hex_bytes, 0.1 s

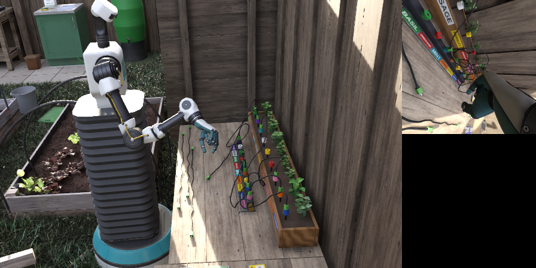R -18 900 1545, -11 75 -65, 98 -1 -18, 10, tips 15 29 124, 15 65 125, 6 44 74, -10 41 66, -22 40 59. Base. Camera 1066, -3 47 88, 100 6 0

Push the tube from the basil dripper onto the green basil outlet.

7FE7FC800800800800E478008008008008008008008008008008008008008008008168157D8
